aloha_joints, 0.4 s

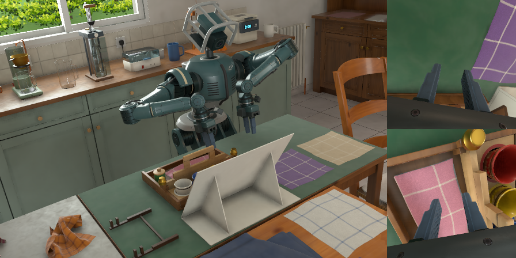R joints 74 74 -68 131 -99 87 -34, 383 -271 115, 24 6 -97, 97 0 24, 33. L joints 117 6 -111 108 -83 64 9, 386 -45 115, 24 -6 -97, 97 1 24, 33. Torso joints 302. Base. Camera 1696 -1132 901, -78 47 -41, 54 83 -9
[2.041, 0.110, -1.941, 1.892, -1.457, 1.122, 0.156, 0.30, 1.296, 1.288, -1.194, 2.292, -1.724, 1.516, -0.592, 0.30, 0.302, 0.000, 0.000, 0.000]

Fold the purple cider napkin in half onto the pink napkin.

[2.059, 0.297, -1.943, 1.967, -1.410, 1.153, 0.014, 0.30, 1.356, 1.052, -1.187, 2.242, -1.698, 1.656, -0.418, 0.30, 0.302, 0.000, 0.000, 0.000]
